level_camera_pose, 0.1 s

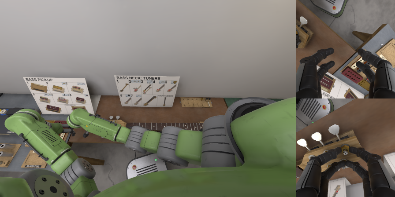R -310 728 246, 8 98 19, -91 0 40, 15, tips 18 -16 147, 18 15 147, -18 6 143, -18 -7 143. L -490 658 157, 1 100 0, -78 0 -63, 55, tips 19 36 147, 18 -36 147, -18 -36 147, -18 35 147. Base. Head -16 57. Camera 792, 0 84 54, 100 0 0
R422682312508598519409500540015t500500500i500500500m500500500r500500500 L377665289501600500422500437055t500500500i500500500m500500500r500500500 B500500500 E500500

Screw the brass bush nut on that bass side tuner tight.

R421679312504598520402500519017t500499500i500501500m500501500r500499500 L377665289501600500422501437055
